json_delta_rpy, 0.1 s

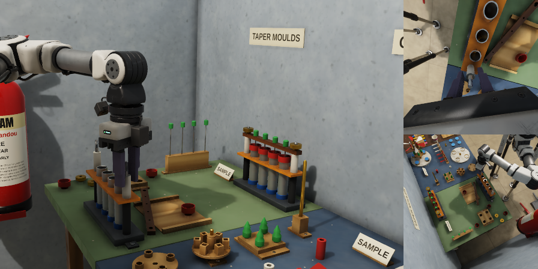R 510 -169 939, 0 1 -100, 100 -3 0, 32. Base. Camera -181 -710 1237, 86 46 -23, 48 -88 3

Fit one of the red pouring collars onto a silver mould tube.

{"arm": {"position": {"x": 0.0, "y": 0.0, "z": 12.0}}}
